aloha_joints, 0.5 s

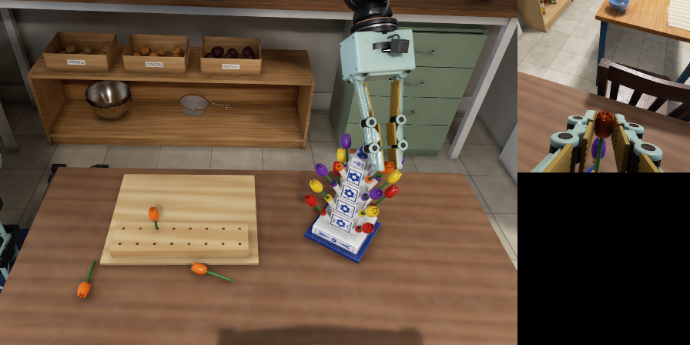R joints 7 65 50 -45 61 -85, 1110 -344 319, 10 -64 -76, -99 -15 0, 23. Torso joints 268. Base. Camera 792 -1002 870, 8 74 -66, 100 -6 5
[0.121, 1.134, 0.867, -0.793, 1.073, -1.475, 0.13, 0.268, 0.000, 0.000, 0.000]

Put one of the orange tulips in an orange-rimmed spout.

[0.114, 1.142, 0.875, -0.794, 1.065, -1.458, 0.10, 0.268, 0.000, 0.000, 0.000]
